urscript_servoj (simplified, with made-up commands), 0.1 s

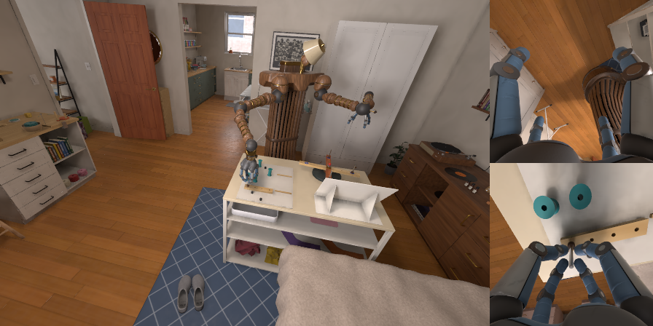R joints 76 86 -109 72 92 -72 0, 596 -726 889, 0 0 -100, 100 -5 0, 23, tips 0 -21 179, 22 0 178, 0 21 179, -22 0 179. L joints 6 86 85 126 -90 -95 30, 251 662 1080, 0 0 -100, 95 -31 0, 195, tips 0 110 179, 110 0 179, 0 -110 179, -110 0 179. Torso joints 360. Base. Camera 1700 -1247 1790, -78 34 -53, 37 93 6
right: servoj([1.3178, 1.5002, -1.9008, 1.2572, 1.6019, -1.2497, 0.0012])
right: rq_move(225)
right: set_thumb([0.000, -0.021, 0.179])
right: set_index([0.022, 0.000, 0.178])
right: set_middle([0.000, 0.021, 0.179])
right: set_ring([-0.022, 0.000, 0.179])
left: servoj([0.1070, 1.5076, 1.4922, 2.1968, -1.5787, -1.6581, 0.5254])
left: rq_move(0)
left: set_thumb([0.000, 0.110, 0.179])
left: set_index([0.110, 0.000, 0.179])
left: set_middle([0.000, -0.110, 0.179])
left: set_ring([-0.110, 0.000, 0.179])
set_torso([0.360])
set_base([0.000, 0.000, 0.0000])

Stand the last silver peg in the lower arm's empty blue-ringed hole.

right: servoj([1.3195, 1.5004, -1.9009, 1.2587, 1.6015, -1.2495, 0.0012])
right: rq_move(236)
right: set_thumb([0.000, -0.016, 0.179])
right: set_index([0.018, 0.000, 0.179])
right: set_middle([0.000, 0.016, 0.179])
right: set_ring([-0.016, 0.000, 0.179])
